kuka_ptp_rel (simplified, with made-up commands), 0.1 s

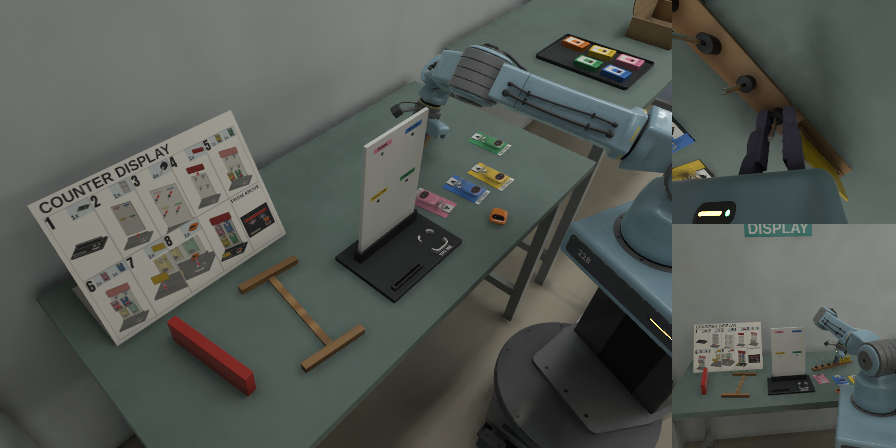R joints 53 81 -55 75 -69 -87 -110, 233 -597 28, 33 6 -94, 17 -99 0, 14. Torso joints 529. Base. Camera 897 359 850, -29 -65 -70, -91 41 0

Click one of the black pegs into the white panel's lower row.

PTP_REL {A1 -1.42, A2 -0.76, A3 -1.14, A4 2.69, A5 1.10, A6 0.80, A7 -1.17}
GRIP(0.4)
